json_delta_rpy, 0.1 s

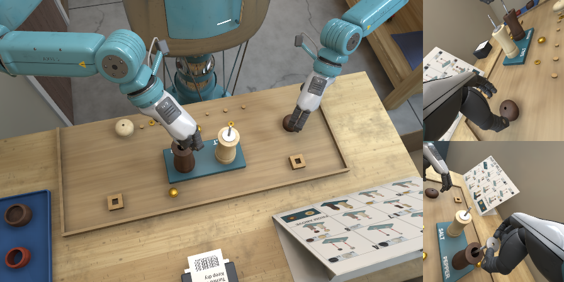R 456 -129 210, -2 1 -100, 83 56 -1, 15, tips 17 25 107, 18 67 108, 6 45 64. L 395 197 82, 0 0 -100, -82 57 0, 60, tips 15 -10 124, 24 -84 126, 7 -84 125. Base. Camera 735 -155 819, -39 13 -91, 24 97 4

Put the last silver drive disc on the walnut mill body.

{"right": {"position": {"x": -2.9, "y": 0.6, "z": -2.1}, "rotation": {"roll": 0.2, "pitch": 1.3, "yaw": 0.0}, "grip": 0.00}, "left": {"grip": 0.63}}
